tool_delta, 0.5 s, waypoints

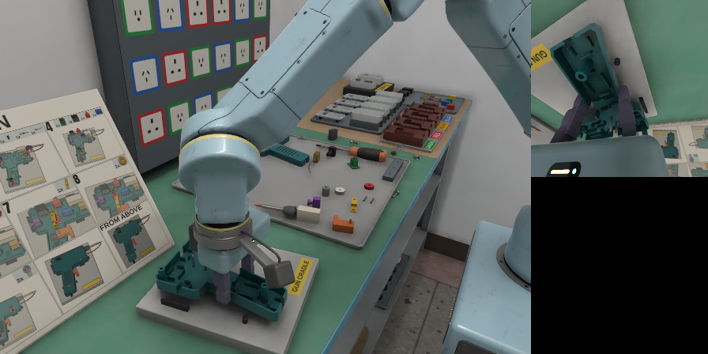R -46 363 372, 0 100 -1, -53 -1 -85, 45. Base. Camera 414, 1 46 89, 100 -1 0

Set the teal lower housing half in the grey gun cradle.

R500500519500500500490
